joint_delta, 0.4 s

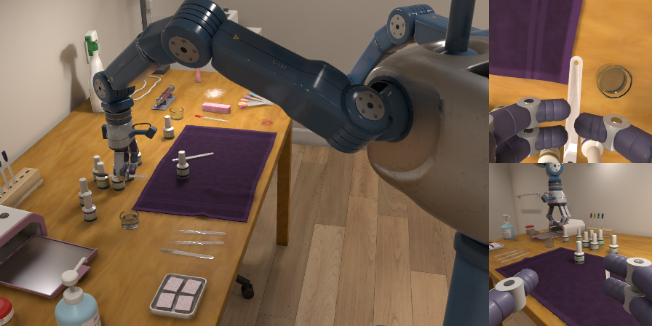R joints 100 5 64 85 -92 -55, 620 -36 140, 0 100 0, 100 0 0, 55, tips 0 -37 145, 12 36 146, -12 35 146. L joints 133 39 75 -31 -54 -49, 562 498 105, 0 -1 -100, -80 60 -1, 3, tips 0 12 130, 12 -8 132, -12 -9 131. Torso joints 651. Camera -604 894 801, 74 -46 -49, -54 -84 -1

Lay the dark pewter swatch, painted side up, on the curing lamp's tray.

R499500499500500501501t500500500i500500500m500500500 L500612415438449326497t500496498i500505498m500503499
